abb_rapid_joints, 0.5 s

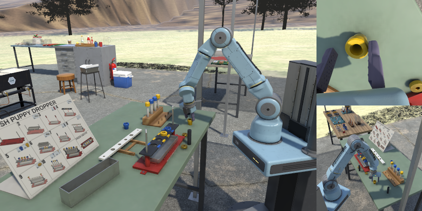R joints 37 32 4 123 -37 42 -46, 366 -253 46, -24 -11 -96, -42 91 0, 49. Torso joints 515. Camera 799 1012 596, -17 -93 -33, -98 19 -2
MoveAbsJ [36.8,32.5,4.3,122.6,-37.1,42.1,-45.7], vmax, fine, tool0;
g_MoveTo 49.1;
Set_torso [514.8];

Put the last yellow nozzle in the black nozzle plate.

MoveAbsJ [36.6,33.6,4.0,122.4,-37.3,41.0,-45.0], vmax, fine, tool0;
